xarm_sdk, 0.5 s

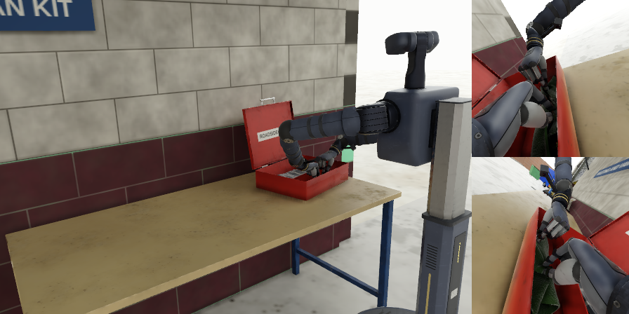R 593 -104 65, -3 30 -95, 6 95 30, 0, tips 15 41 125, 22 55 126, 7 45 63, -10 43 56, -22 42 51. L 549 -13 60, -9 -36 -93, -41 86 -30, 0, tips 15 -39 125, 16 -53 126, 6 -45 63, -10 -43 56, -22 -42 51. Base. Camera -775 1375 697, 80 -54 -25, -56 -82 -4
right.set_servo_cartesian([592.9, -104.1, 65.4, 162.8, -2.8, 177.0])
right.set_gripper_position(0)
right.move_thumb(14.5, 41.2, 124.7)
right.move_index(22.2, 55.0, 126.2)
right.move_middle(6.5, 44.8, 63.0)
right.move_ring(-10.1, 42.6, 55.7)
right.move_little(-21.9, 41.9, 50.9)
left.set_servo_cartesian([549.2, -12.6, 59.6, -162.1, -13.0, -158.4])
left.set_gripper_position(0)
left.move_thumb(15.2, -39.3, 125.3)
left.move_index(16.5, -53.2, 126.1)
left.move_middle(6.3, -44.9, 62.6)
left.move_ring(-9.7, -43.2, 55.7)
left.move_little(-21.8, -41.7, 51.2)
base.move(0.0, 0.0, 0.0)

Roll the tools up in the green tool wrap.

right.set_servo_cartesian([592.3, -103.5, 59.3, 162.8, -2.8, 177.1])
right.set_gripper_position(4)
right.move_thumb(16.6, 60.1, 117.3)
right.move_index(19.6, 36.3, 118.5)
right.move_middle(6.5, 44.9, 63.0)
right.move_ring(-10.1, 42.7, 55.4)
right.move_little(-21.5, 41.7, 51.2)
left.set_servo_cartesian([549.1, -12.5, 59.4, -162.2, -13.0, -158.4])
left.move_thumb(17.6, -65.7, 114.4)
left.move_index(20.8, -27.6, 114.4)
left.move_middle(6.3, -44.9, 62.4)
left.move_ring(-9.8, -43.5, 55.5)
left.move_little(-21.3, -41.0, 51.5)
